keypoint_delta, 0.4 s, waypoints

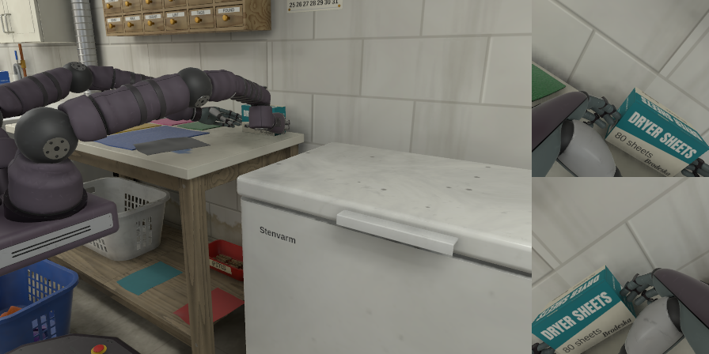R -13 287 1596, -40 34 85, 91 0 42, 114, tips 15 -25 137, 21 111 141, 4 109 141, -13 110 136, -28 111 118. L -124 287 1671, 93 34 -16, -18 0 -98, 114, tips 15 25 137, 21 -110 141, 4 -109 140, -13 -110 136, -28 -111 118. Camera 1181, 0 30 95, 100 2 0

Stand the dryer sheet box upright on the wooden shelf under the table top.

R494499472484500472468501501t500500500i500497501 L460500437499500499501500499t500500500i500502501
